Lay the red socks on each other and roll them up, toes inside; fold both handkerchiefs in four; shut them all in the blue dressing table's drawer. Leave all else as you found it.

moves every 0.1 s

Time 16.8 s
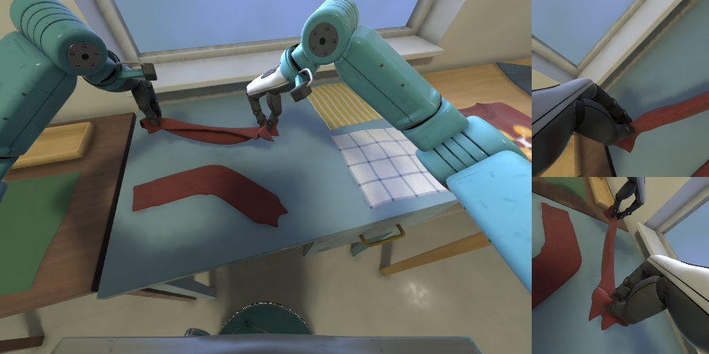C554 R496572343500600500414500550000t515534624i521546624m505545625e574553301 L427572348500600497523497403000t515465625i521452625m506450625e387555279 E500554

L501500500
hold
hold
hold
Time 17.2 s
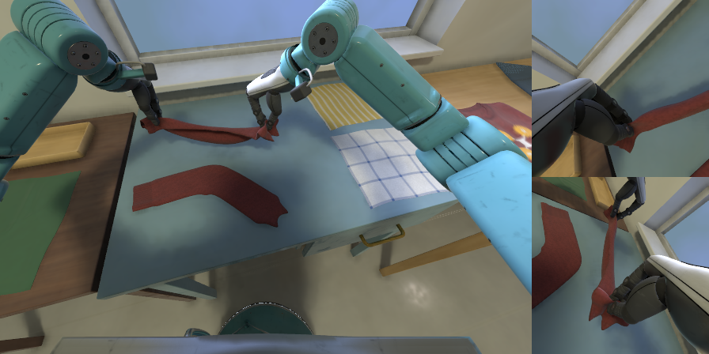C554 R495572343500600500414500550000t515534624i521546624m505545625e574553301 L428572348500600497523497403000t515465625i521452625m506450625e387555279 E500554

hold
hold
hold
hold
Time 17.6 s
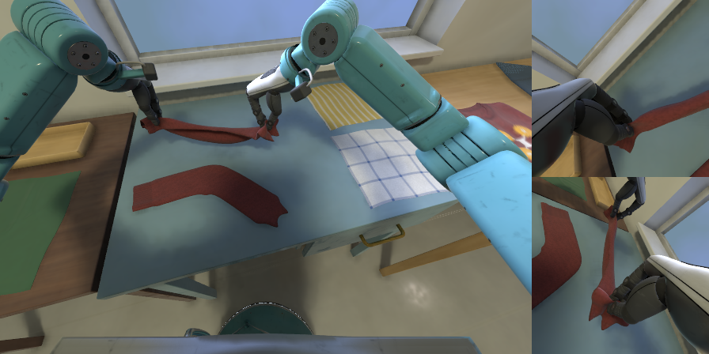C554 R495572343500600500414500550000t515534624i521546624m505545625e574553301 L428572348500600497523497403000t515465625i521452625m506450625e387555279 E500554

hold
R501502484 L501502484499500499500
R502505469 L502505470
R501513465 L502513466498500500500
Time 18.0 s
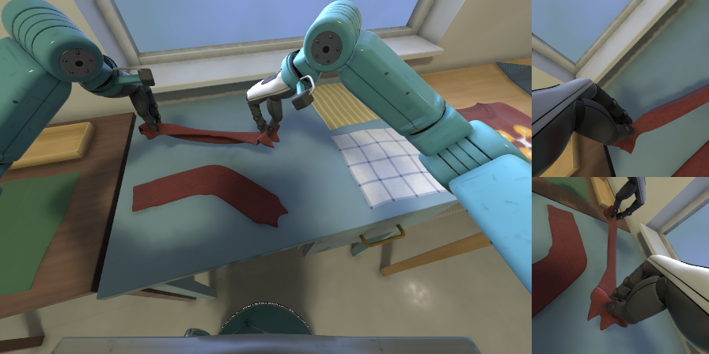C554 R496572337500600500414500550000t515534624i521546624m505545625e577555299 L428572342501600496523496403000t515465625i521452625m506450625e385556276 E500554

R500521471 L501521472497500500500
R498522473 L498522474496500499500
R497517471 L496517473496500499500e486501481
R496515469 L495514471496500499500
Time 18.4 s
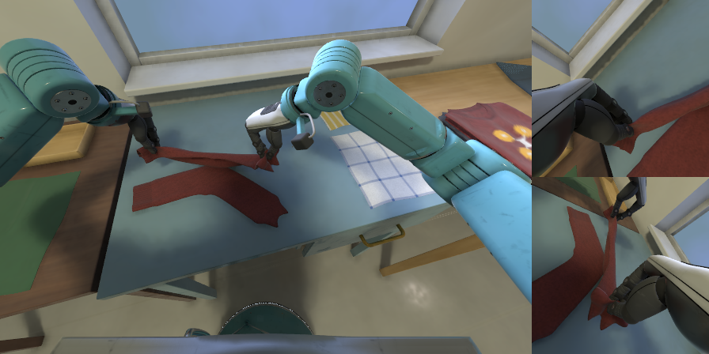C554 R496580325500600500414500550000t515534624i521546624m505545625e581561296 L428580330502600492523492403000t515465625i521452625m506450625e379559268 E500554

R496517470 L496515471495500499500
R495519471 L496517472495499499500
R496519472 L496519473495500499500
R497520475 L496520475494500499500
